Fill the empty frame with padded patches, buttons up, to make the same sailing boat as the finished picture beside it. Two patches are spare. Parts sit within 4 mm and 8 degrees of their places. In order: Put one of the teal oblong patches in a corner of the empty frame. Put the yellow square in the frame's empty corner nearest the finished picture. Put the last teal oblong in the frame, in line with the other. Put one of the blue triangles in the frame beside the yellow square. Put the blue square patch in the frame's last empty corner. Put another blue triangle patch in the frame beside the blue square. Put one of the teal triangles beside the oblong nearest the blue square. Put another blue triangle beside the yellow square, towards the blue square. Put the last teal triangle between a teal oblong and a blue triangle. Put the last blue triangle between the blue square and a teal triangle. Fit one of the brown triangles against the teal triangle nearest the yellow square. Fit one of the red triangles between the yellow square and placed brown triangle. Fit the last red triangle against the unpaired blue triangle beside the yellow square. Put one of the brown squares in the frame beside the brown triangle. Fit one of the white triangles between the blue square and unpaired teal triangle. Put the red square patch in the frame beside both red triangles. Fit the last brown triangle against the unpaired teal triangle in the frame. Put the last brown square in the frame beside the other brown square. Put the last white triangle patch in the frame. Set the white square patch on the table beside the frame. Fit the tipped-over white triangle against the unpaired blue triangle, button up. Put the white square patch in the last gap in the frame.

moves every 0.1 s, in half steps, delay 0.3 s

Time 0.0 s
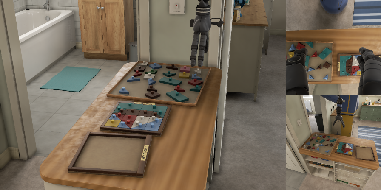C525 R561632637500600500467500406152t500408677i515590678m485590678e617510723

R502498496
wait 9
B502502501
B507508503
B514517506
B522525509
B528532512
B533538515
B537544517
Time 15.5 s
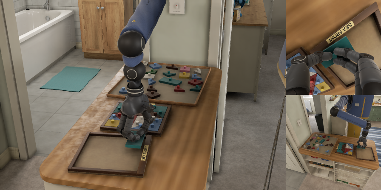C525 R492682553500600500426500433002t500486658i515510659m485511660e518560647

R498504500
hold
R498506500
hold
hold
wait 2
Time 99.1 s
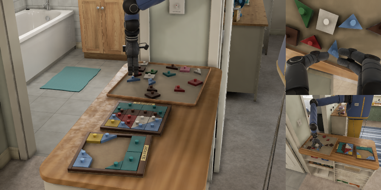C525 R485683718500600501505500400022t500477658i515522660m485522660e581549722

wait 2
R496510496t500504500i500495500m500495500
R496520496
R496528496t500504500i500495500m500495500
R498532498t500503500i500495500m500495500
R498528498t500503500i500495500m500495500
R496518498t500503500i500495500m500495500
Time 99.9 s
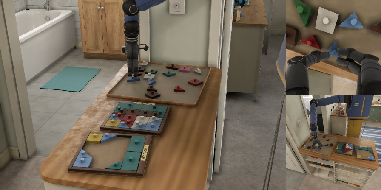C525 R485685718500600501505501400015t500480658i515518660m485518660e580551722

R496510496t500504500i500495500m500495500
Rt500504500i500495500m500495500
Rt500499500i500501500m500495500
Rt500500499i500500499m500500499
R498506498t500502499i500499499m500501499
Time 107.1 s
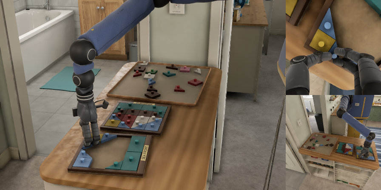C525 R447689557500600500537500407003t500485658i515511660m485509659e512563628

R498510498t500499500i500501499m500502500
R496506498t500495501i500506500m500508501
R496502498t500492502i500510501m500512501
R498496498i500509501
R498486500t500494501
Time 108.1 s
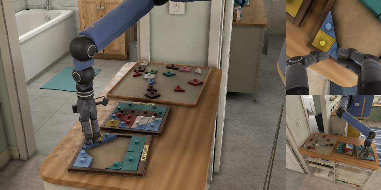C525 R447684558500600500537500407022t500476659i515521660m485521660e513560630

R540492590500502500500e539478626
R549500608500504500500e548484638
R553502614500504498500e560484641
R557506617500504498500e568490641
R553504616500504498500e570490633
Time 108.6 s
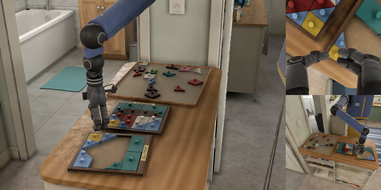C525 R457680578499600500535501406022t500477659i515521660m485521660e519554652

R555506617e578492630
R553500618500504498500e583490626
R557504619e591488622
R557504617500504498500
R555504617500504498500
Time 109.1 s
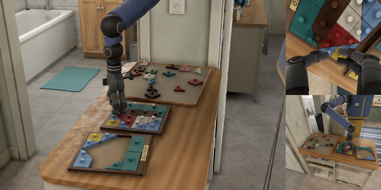C525 R473680611499600500532500405022t500477659i515521660m485521660e536552683

R553502616502504498500
R553502616502504498500e606492597
R555504617e612492593
R555504617500504500500e620494589
R555504619e622494583
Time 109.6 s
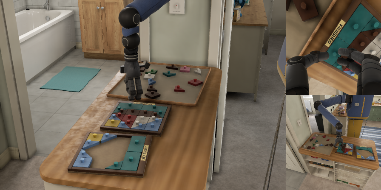C525 R489680644500600500528500404022t500477659i515521660m485521660e559550707

R555502617500504498500
R555504617502504498500
R555502619502504500500
R555502619
R555502617500504498500e616498547
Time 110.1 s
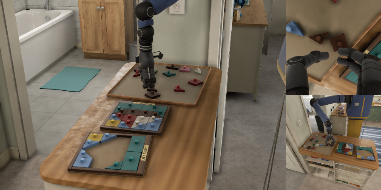C525 R505680676500600500525500403022t500477659i515521660m485521660e586548725

R555504617500504498500e610496539
R553504614502504500500
R553504614502504500500
R549504606502504498500
R544508594
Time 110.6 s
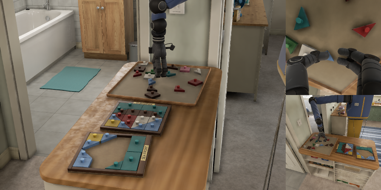C525 R521680709500600500522500402022t500477659i515521660m485521660e613548735

R533510570502502500500
R522510549e544504510
R511510526
R502510510
R500508502
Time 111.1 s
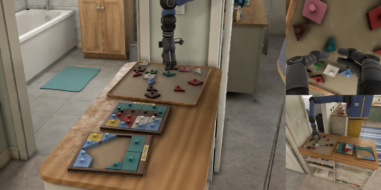C525 R533682733500600500520500402022t500477659i515521660m485521660e629549739

R498506498
hold
hold
hold
hold
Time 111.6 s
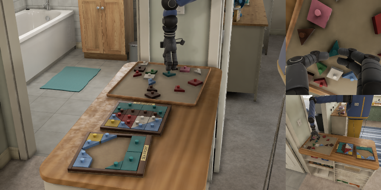C525 R534683734500600501520501402022t500477659i515521660m485521660e629549739

hold
R496500496
R496500494
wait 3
R498510498500502498500t500506500i500495500m500495500
R498520498
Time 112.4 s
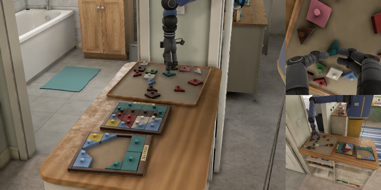C525 R533683734500600501520501402022t500477659i515521660m485521660e629549739

R496528498i500494500m500495500
R496530498t500503500i500494500m500495500
R498524498t500503500i500494500m500495500
R500516498t500503500i500494500m500495500
R498508496t500504500i500494500m500494500
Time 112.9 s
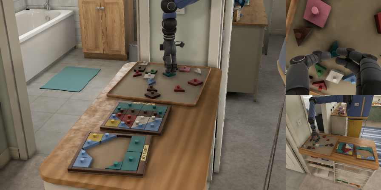C525 R533688734500600501519501402010t500483659i515515661m485516660e626550738

Rt500499500m500494500
Rt500500499i500499499m500499499
Rt500502498i500499498m500500498
hold
Rt500504499i500498499m500498499
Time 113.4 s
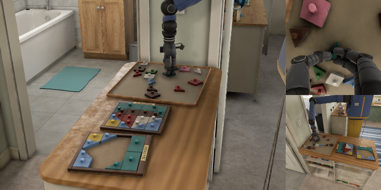C525 R533689734500600501519501402003t500484659i515509661m485509661e626551738

hold
hold
R498494498
R498482498
R496470494
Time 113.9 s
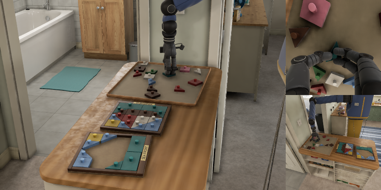C525 R533690734500600501519501402001t500486659i515509660m485510660e626551738

R497464488500496500500
R491466472500490500500
R484472451500482500500
R473482425500470498500e482492497
R466492402500460498500e464492492
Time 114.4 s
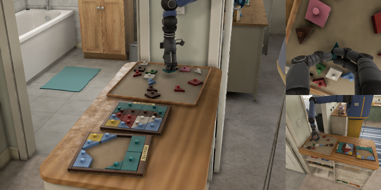C525 R533681732500600501522501403001t500486659i515509660m485510660e629549739

R461498386500454498500e456496492
R461502378498450498500e452498490
R459504374498448500500e447496486
R459504374500448500500
R461502374500448500500
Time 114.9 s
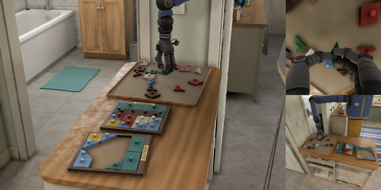C525 R525678705500600501557501418001t500486659i515509660m485510660e614546736

R462502372498448500500
R459500374498450500500e435500471
R459502374500450500500e431496467
R459502374500448500500e432498463
R461502374498448498500e432502459
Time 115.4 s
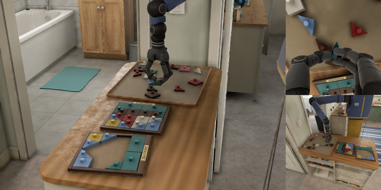C525 R514678671499600501589501455001t500486659i515509660m485510660e589545726

R459500376498450500500e434500455
R459504376500450500500e434498453
R461504376500448500500e434502447
R459500376498448500500e438498445
R461506376498448500500e442502443
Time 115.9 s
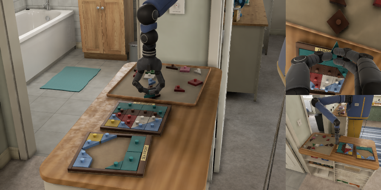C525 R504679637500600501600500502001t500486659i515509660m485510660e561544708

R459502376500448500500e441500435
R459502376500450500500e443498431
R459502376500450500500e447496430
R459504376500448502500e451496428
R461506378498450502500e455494424
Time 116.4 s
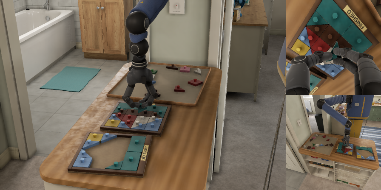C525 R493678603500600500587500549001t500486659i515509660m485510660e537543683

R465506388498454500500e463496430
R468510403500460500500e471498441
R473510425500468500500
R480512447498478502500
R489516470498488502500
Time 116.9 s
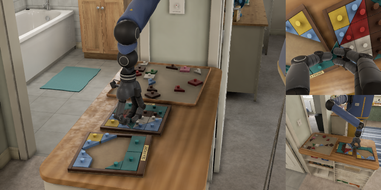C525 R483679572500600500557500582001t500486659i515509660m485510660e521543655

R493514486500494500500
R494510494
R496508496
hold
hold
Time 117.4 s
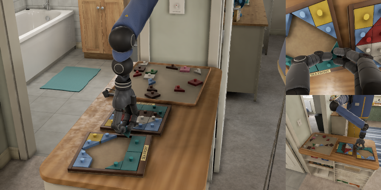C525 R481681564500600500547500589001t500486659i515509660m485510660e517544647

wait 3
R498504500
hold
R498506500
hold
hold
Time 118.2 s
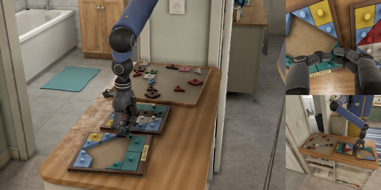C525 R481682564500600500547500588001t500486659i515509660m485510660e517544648

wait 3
R498510498
R498520498500502500500
R498528498
R496530498500502500500
R498526498
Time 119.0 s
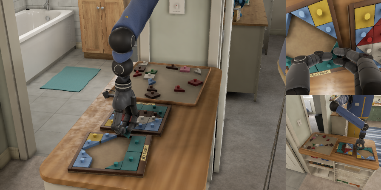C525 R481683564500600500547500588001t500486659i515509660m485510660e517546648

R500520500
R500514502
R500510502
R498508500
R498508500
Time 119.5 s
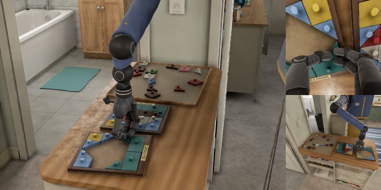C525 R481689564500600500548500588001t500486659i515509660m485510660e517549647

hold
hold
hold
R496506498t500500499i500501499m500501499
R496502498t500495500i500508500m500507500
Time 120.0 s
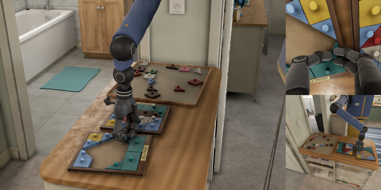C525 R482690565500600500548500588001t500486659i515509660m485510660e517550647

R498498498t500492500i500512500m500511500
R498492500t500492500i500511500m500510500
R498486500i500507500m500506500
R498478500t500498500i500503500
R500474506
R501474524500504500500
R504478546500506500500
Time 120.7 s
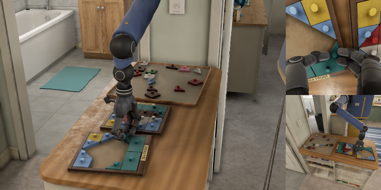C525 R481687565499600500548500588022t500477658i515522660m485521660e518547648

R511486579500510500500e544474596
R517494605500512498500
R521498621500514498500
R520502631500516498500
R520506635500516500500e586490630
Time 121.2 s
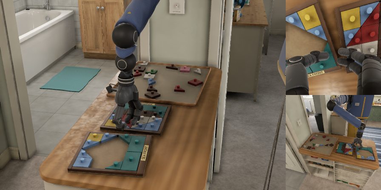C525 R484680579499600500553501585023t500477658i515522660m485522660e525542664

R522504633500516500500e593488624
R522502633500518498500e595490614
R524504633502518498500
R520500633502516500500
R522502633502516500500
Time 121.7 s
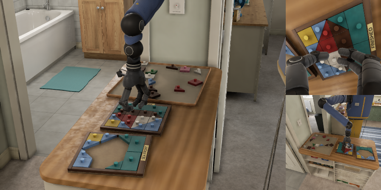C525 R491680615499600499565501576023t500477658i515522660m485522660e544540692

R522504635500516498500e610498593
R520504635500516498500e607496583
R520502633502516500500e616522583
R522504633502516500500e621536579
R524506635502516500500e613522567
